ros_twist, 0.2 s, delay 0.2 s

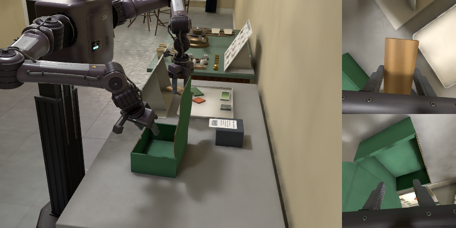R 437 -199 950, 9 59 -81, -98 18 2, 54. L 409 190 950, 0 0 -100, 45 89 0, 55. Base. Camera 911 -1202 1546, -33 84 -44, 93 37 2

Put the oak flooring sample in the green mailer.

right_twist: {linear: {x: 0.000, y: 0.000, z: 0.000}, angular: {x: 0.00, y: 0.00, z: 0.00}}
right_gripper: {position: 0.054}
left_twist: {linear: {x: -0.017, y: -0.230, z: 0.013}, angular: {x: -0.02, y: -0.01, z: -0.69}}
left_gripper: {position: 0.044}
cmd_vel: {linear: {x: 0.000, y: 0.000}, angular: {z: 0.00}}
